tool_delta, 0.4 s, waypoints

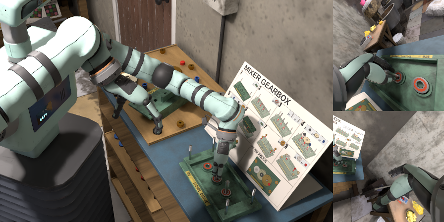R -63 536 589, 0 100 0, 93 0 -37, 81, tips 13 -10 103, 18 89 104, 3 90 105. L 162 951 799, 0 100 0, 21 0 98, 6, tips 13 -30 105, 20 -48 106, 5 -49 105. Base. Camera 1848, 0 65 76, 100 0 0

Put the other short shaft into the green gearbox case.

R500500500500500500500 L502503472500500500510t500506500i500493500m500493500
